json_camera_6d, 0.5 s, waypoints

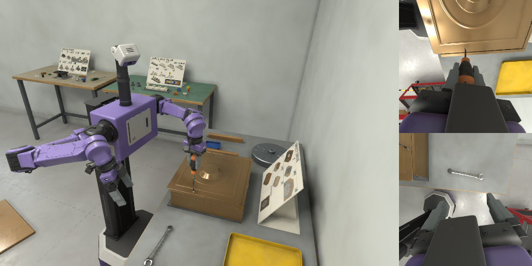R -281 227 969, 34 83 44, -3 47 -88, 94. L -24 145 1177, -3 89 46, 86 26 -45, 30. Base. Camera 941, 3 -88 -47
{"right": {"position": [-0.281, 0.227, 0.969], "rotation": [0.939, -0.291, -0.183, -0.025, 0.472, -0.881], "gripper": 0.094}, "left": {"position": [-0.024, 0.145, 1.177], "rotation": [0.514, -0.383, 0.767, 0.857, 0.258, -0.446], "gripper": 0.030}, "base": [0.000, 0.000, 0.000]}

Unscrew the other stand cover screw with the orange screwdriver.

{"right": {"position": [-0.281, 0.226, 0.969], "rotation": [0.939, -0.291, -0.183, -0.025, 0.472, -0.881], "gripper": 0.094}, "left": {"position": [-0.024, 0.150, 1.181], "rotation": [-0.107, -0.458, 0.882, 0.994, -0.030, 0.105], "gripper": 0.000}, "base": [0.000, 0.000, 0.000]}
